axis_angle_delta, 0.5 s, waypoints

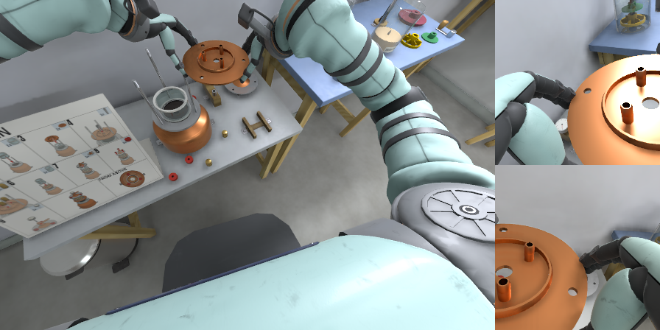R 526 -129 290, 19 47 -86, 93 -36 0, 81, tips 8 -10 101, 19 84 106, 6 90 105. L 571 -10 289, -16 -45 -88, -94 34 -1, 81, tips 10 11 101, 19 -85 105, 6 -89 105. Base. Head -16 56. Camera 162 -21 560, 36 -15 -92, -27 -96 5

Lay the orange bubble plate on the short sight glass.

right position: 2.8 11.6 1.0; rotation: 0.04 -0.26 -0.96 3.5; gripper: 7.1; thumb: 0.8 0.4 0.2; index: 0.3 -1.1 0.2; middle: 0.0 0.0 0.0
left position: 3.4 10.6 1.1; rotation: -0.11 -0.08 -0.99 4.7; gripper: 7.1; thumb: 0.7 -0.5 0.1; index: 0.3 1.1 0.2; middle: 0.0 0.0 0.0
base: 0.0 0.0 0.0
